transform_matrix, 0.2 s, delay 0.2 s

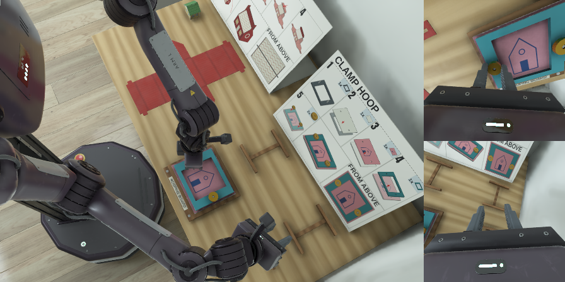R 580 -336 186, 67 21 -71, 56 -77 30, 40. L 409 -72 45, -1 0 -100, -14 -99 0, 25. Base. Camera 381 -424 1134, 8 34 -94, 99 -16 2
right matrix: 0.484 0.561 0.672 0.580 0.598 -0.773 0.214 -0.336 0.639 0.298 -0.709 0.186; gripper: 0.040
left matrix: 0.990 -0.138 -0.008 0.409 -0.138 -0.990 0.004 -0.072 -0.008 -0.003 -1.000 0.045; gripper: 0.025
base: 0.000 0.000 0.000

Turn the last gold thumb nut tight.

right matrix: 0.484 0.561 0.671 0.580 0.598 -0.772 0.214 -0.336 0.639 0.298 -0.710 0.186
left matrix: 0.512 -0.859 -0.003 0.411 -0.859 -0.512 0.008 -0.072 -0.009 -0.001 -1.000 0.044; gripper: 0.000
